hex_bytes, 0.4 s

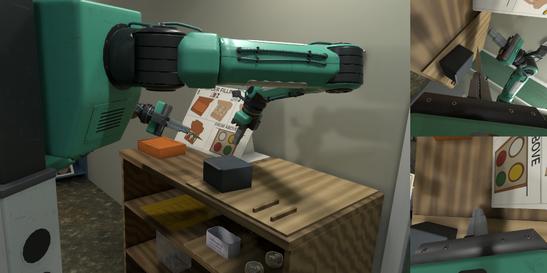R 121 308 1188, -33 90 27, 63 -1 77, 0. L -56 258 1120, 93 32 -16, 35 -91 23, 0. Base. Camera 1216, 1 24 97, 100 -3 0

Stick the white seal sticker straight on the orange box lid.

C017C79D7800800800FFFBE878F5B77CB85B7C4FD5800800800
